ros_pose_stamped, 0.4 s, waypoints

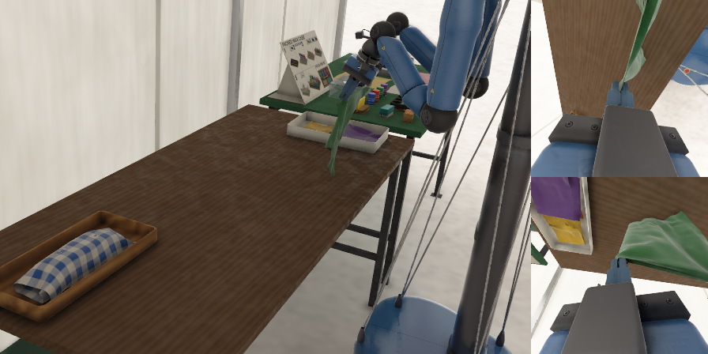R 411 -169 1100, 40 2 -92, -33 93 -13, 2. L 406 50 1100, 40 1 -92, -92 -3 -40, 5. Base. Camera -88 1925 1632, 34 -85 -40, -92 -39 7
right_pose: {position: {x: 0.4114, y: -0.1694, z: 1.1003}, orientation: {x: -0.178, y: 0.963, z: -0.029, w: 0.202}}
right_gripper: {position: 0.0017}
left_pose: {position: {x: 0.4062, y: 0.0505, z: 1.1002}, orientation: {x: -0.702, y: 0.682, z: -0.143, w: 0.147}}
left_gripper: {position: 0.0047}
base: {forward: 0.0000, left: 0.0000, turn_left: 0.000}

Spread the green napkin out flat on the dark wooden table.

right_pose: {position: {x: 0.4015, y: -0.1680, z: 1.1039}, orientation: {x: -0.181, y: 0.961, z: -0.035, w: 0.205}}
right_gripper: {position: 0.0000}
left_pose: {position: {x: 0.3967, y: 0.0533, z: 1.1041}, orientation: {x: -0.701, y: 0.682, z: -0.148, w: 0.149}}
left_gripper: {position: 0.0003}
base: {forward: -0.0596, left: 0.0148, turn_left: 0.000}
